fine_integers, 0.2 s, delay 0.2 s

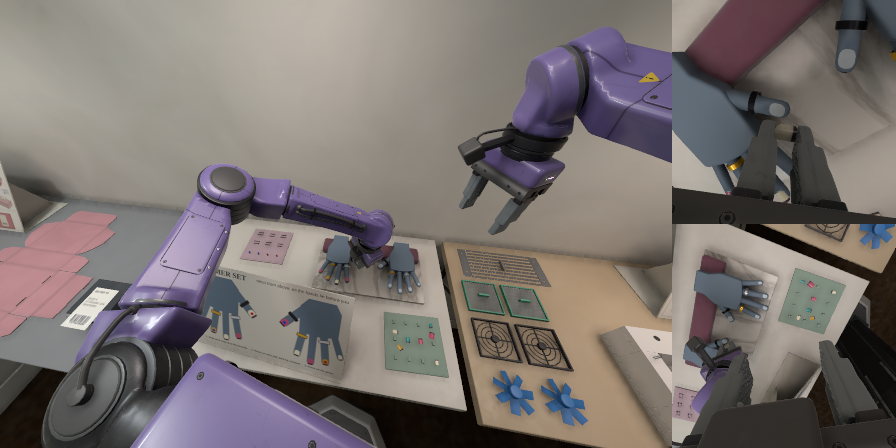R 498 -96 422, 0 0 -100, -71 -71 1, 60. L 529 124 95, 13 18 -98, -57 -79 -22, 17. Base. Camera 124 32 705, 63 27 -73, 40 -92 0
49803,-9584,42241,28993,-11980,-53,6000,52935,12435,9530,-27912,9000,-998,1730,0,0,0

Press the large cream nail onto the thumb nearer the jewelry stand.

49782,-9648,42280,28998,-11983,-52,6000,53831,13383,8967,-27934,8360,-1004,1142,5,-1,-1
